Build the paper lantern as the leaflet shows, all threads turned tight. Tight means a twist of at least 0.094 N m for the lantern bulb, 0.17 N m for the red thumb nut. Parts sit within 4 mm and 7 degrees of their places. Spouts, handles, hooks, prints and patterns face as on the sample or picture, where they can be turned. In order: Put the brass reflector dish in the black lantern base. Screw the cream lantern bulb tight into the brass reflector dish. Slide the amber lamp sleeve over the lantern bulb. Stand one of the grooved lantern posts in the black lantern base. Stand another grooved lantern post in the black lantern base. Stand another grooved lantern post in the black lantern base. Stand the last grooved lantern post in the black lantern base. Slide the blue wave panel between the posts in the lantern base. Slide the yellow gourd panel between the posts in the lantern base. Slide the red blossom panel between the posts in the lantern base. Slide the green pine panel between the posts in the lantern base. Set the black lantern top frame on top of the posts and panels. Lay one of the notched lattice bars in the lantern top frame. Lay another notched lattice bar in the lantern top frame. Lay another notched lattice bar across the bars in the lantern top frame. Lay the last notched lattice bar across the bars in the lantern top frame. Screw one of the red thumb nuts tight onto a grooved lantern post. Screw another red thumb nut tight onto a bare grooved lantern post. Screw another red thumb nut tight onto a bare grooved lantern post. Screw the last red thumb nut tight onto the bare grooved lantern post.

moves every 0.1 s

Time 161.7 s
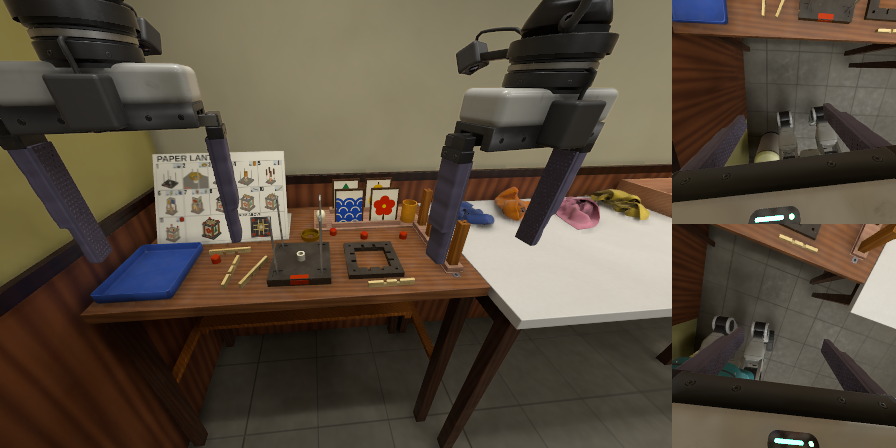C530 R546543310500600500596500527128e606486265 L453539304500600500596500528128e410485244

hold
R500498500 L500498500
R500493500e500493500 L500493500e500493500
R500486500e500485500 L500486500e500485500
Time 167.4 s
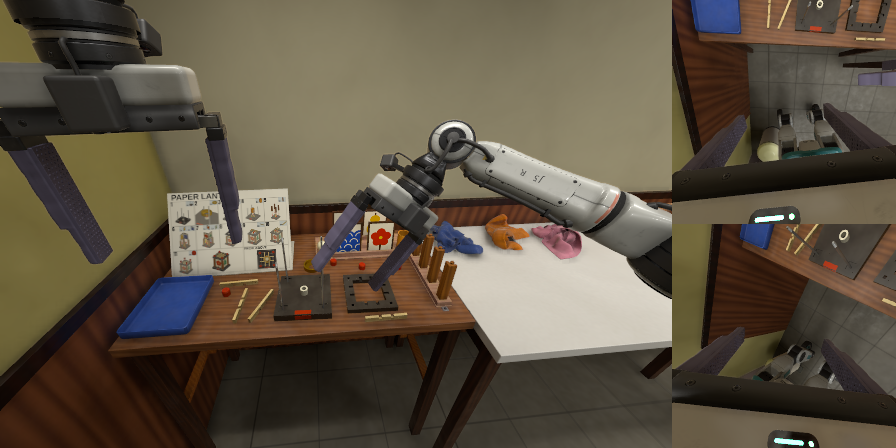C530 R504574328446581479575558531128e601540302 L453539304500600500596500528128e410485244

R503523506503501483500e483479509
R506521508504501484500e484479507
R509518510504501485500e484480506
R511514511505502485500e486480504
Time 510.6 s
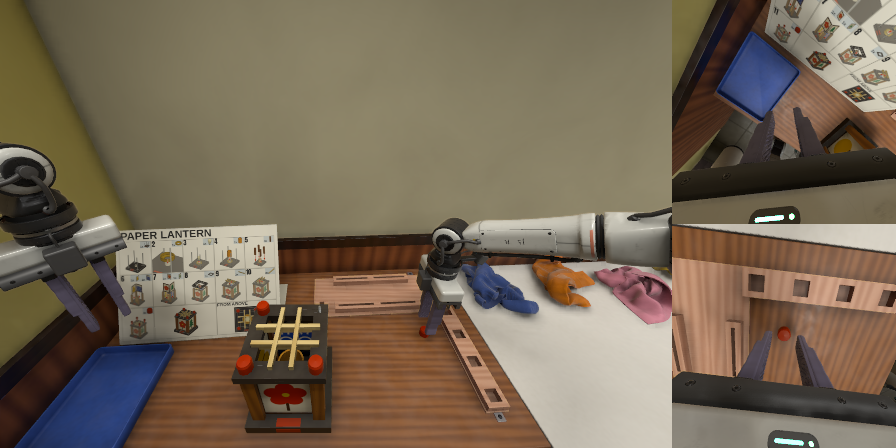C530 R558632350500600500502500400040e605535299 L401588318500600500565500576032e381525246

R500516500
R499519500
R500517500
R500510500
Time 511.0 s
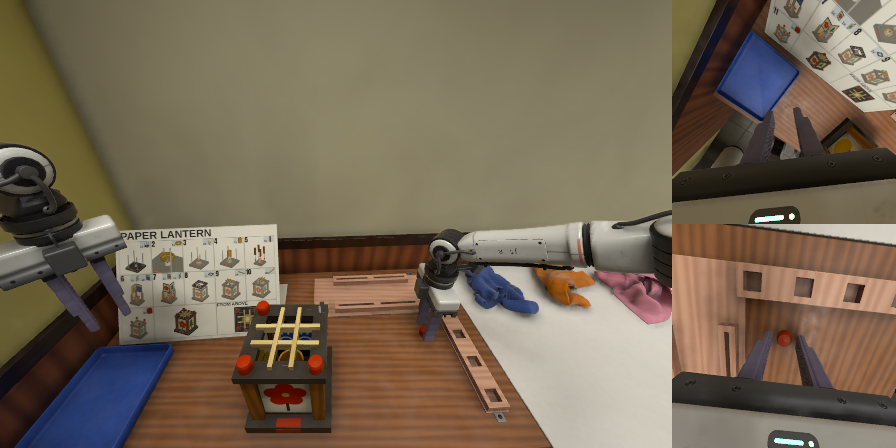C530 R558639350500600500502500400040e603538300 L401588318500600500565500576032e381525246

R500503500
hold
R500500500500500500497
hold
hold
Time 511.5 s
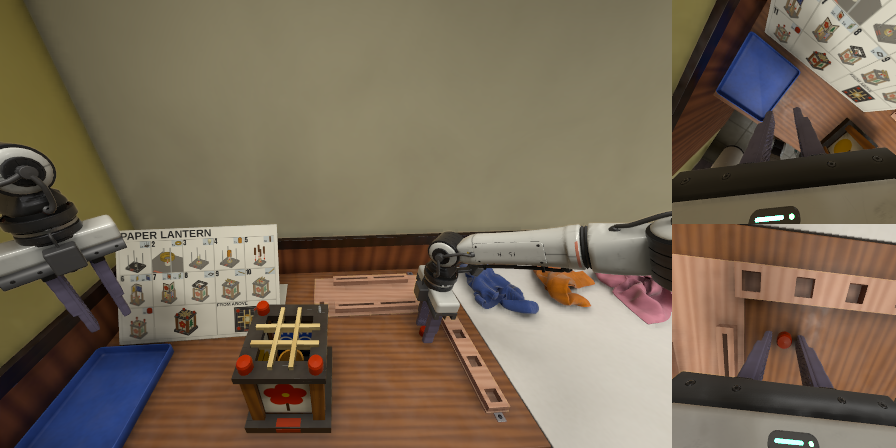C530 R558640350500600500502500400037e603538300 L401588318500600500565500576032e381525246

R500500500500500500497
hold
R500500500500500500497
hold
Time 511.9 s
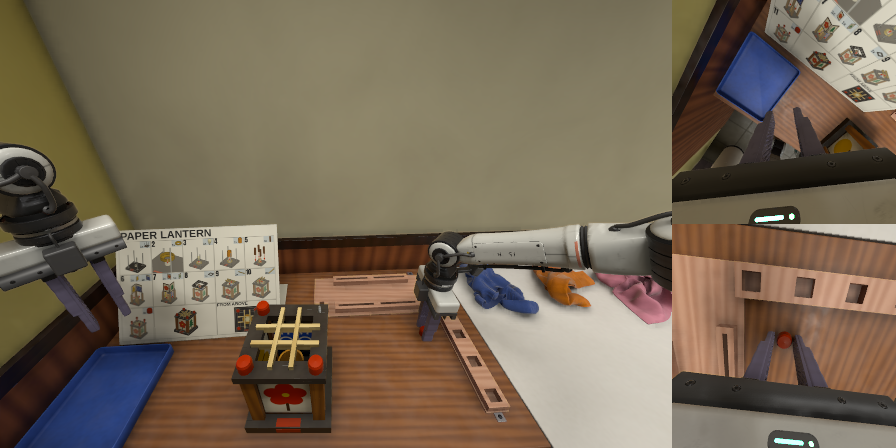C530 R558640350500600500502500400031e603538301 L401588318500600500565500576032e381525246

R500500500500500500497
hold
R500500500500500500497
hold
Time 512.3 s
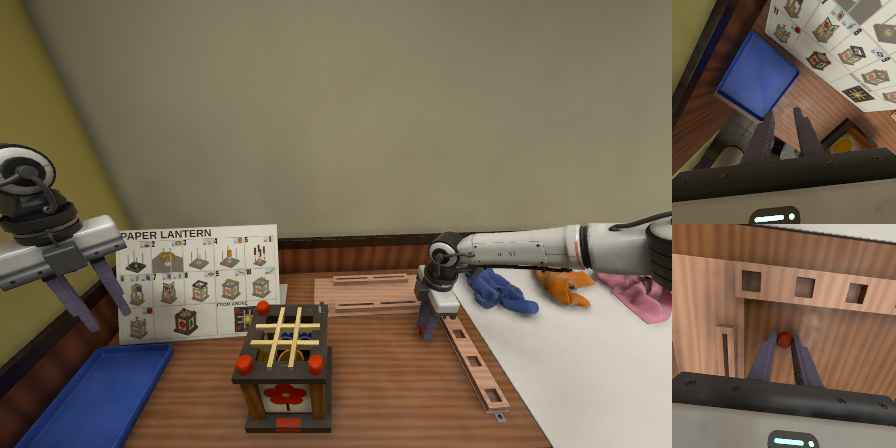C530 R558640350500600500502500400025e603538301 L401588318500600500565500576032e381525246

R500500500500500500497
hold
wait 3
R494489498500494500500
R486477497500487500500
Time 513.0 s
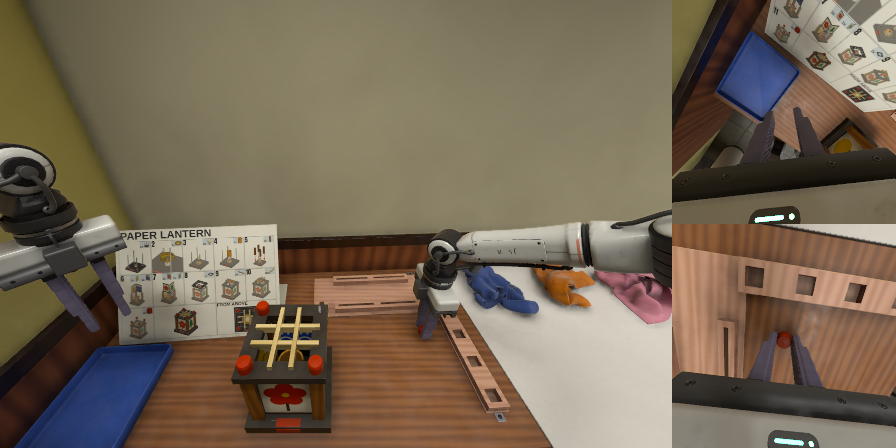C530 R556637350500600500509500400024e603538300 L401588318500600499565500576032e381525246

R476469495500478500500
R468466492500470500500
R464464492500466499500
R463464492499466499500e482482508
